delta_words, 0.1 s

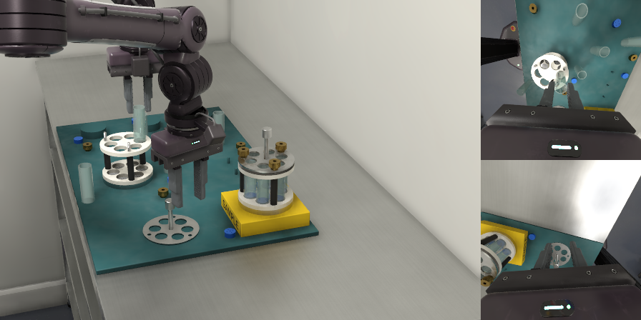R -86 616 1117, -1 100 0, -78 -1 -63, 35. L -204 579 1423, -2 100 -1, 95 2 31, 25. Base. Camera 748, 0 44 90, 100 0 0

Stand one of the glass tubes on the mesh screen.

R right 0 L left 1 down 2 tipright 1 close 9 B500500500
